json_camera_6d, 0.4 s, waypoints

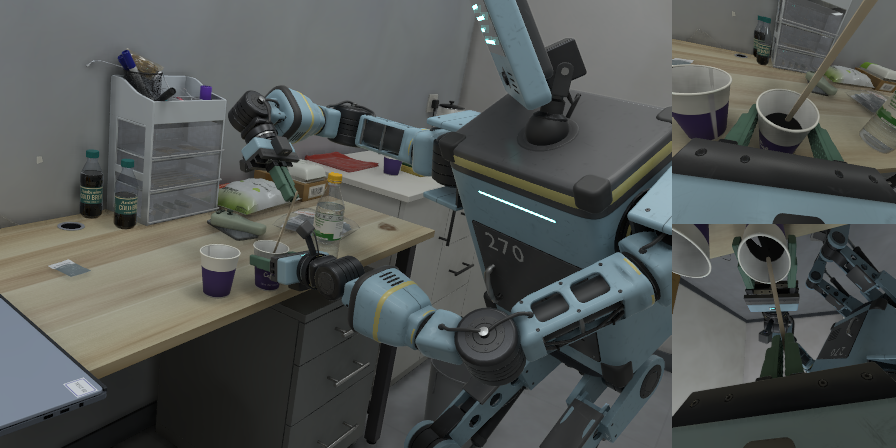R -92 -59 1293, 43 84 -32, 60 0 80, 5. L -136 69 1325, -69 -14 71, 72 -11 68, 64. Camera 547, 14 -94 -30
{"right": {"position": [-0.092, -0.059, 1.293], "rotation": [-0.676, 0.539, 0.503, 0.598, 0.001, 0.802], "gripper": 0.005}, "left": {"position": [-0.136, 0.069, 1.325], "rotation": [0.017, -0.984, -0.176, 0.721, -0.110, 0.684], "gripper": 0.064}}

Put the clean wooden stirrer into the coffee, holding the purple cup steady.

{"right": {"position": [-0.104, -0.016, 1.306], "rotation": [-0.677, 0.537, 0.504, 0.598, 0.002, 0.801], "gripper": 0.000}, "left": {"position": [-0.136, 0.070, 1.325], "rotation": [0.016, -0.984, -0.176, 0.721, -0.111, 0.684], "gripper": 0.063}}
